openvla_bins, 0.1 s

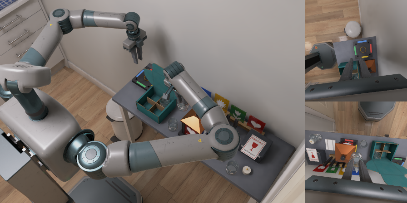R 142 -1 1386, 22 44 87, -72 -53 45, 21. L -79 -228 1615, 7 58 81, 64 -65 40, 24. Base. Camera 1405, -7 -58 -81

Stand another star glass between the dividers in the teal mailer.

119 122 144 128 127 127 51 128 128 128 128 128 128 47 128 128 128
